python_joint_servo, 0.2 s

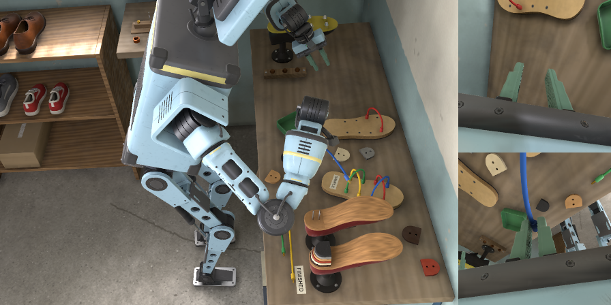R joints 71 46 -41 130 -95 100 109, 377 -163 219, 1 35 -94, -60 -74 -29, 10. L joints 75 52 -53 131 -126 90 -25, 465 200 199, 47 -16 -87, -88 -1 -47, 33. Torso joints 450. Base. Camera 191 -1247 1440, -4 65 -76, 100 -2 -7
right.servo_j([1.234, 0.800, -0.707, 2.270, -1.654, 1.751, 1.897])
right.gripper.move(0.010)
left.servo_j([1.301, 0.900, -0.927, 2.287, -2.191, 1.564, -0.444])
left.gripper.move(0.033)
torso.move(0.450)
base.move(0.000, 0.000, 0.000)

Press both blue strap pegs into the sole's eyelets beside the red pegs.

right.servo_j([1.387, 0.746, -0.830, 2.156, -1.643, 1.743, 1.629])
right.gripper.move(0.000)
left.servo_j([1.304, 0.900, -0.925, 2.288, -2.189, 1.565, -0.444])
